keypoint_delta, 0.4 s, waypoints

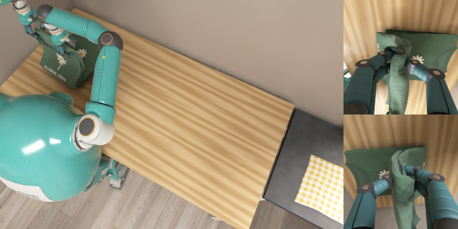R -491 938 725, 1 100 0, -57 1 -82, 6, tips 0 -11 143, 12 12 145, -12 11 145. L -661 937 838, 0 100 0, 56 0 83, 7, tips 0 11 143, 12 -14 145, -12 -12 145. Base. Camera 1958, 0 92 39, 100 0 0

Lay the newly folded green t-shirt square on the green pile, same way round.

R556604583496500494503500503t500521489i500483492m500484493 L552603581496499497504499508t500479489i500518492m500516493 B500500500
